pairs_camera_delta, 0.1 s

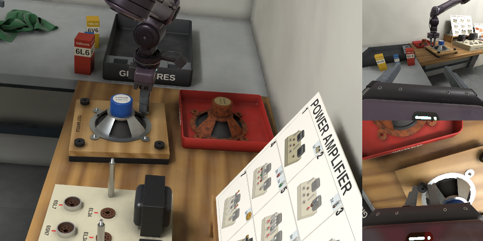R -98 -42 1515, -10 84 53, -10 52 -85, 25. L -566 -321 1678, 91 39 -16, -36 54 -76, 110. Base. Camera 840, 10 -84 -53

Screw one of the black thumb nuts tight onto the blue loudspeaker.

R: position x=+0 y=+0 z=+1 rotation rx=-2.8 ry=+24.0 rz=+15.1 grip=-9 | L: position x=+0 y=+0 z=+0 rotation rx=+0.1 ry=+0.0 rz=+0.0 | base forward=+0 left=+0 turn_left=+0.0
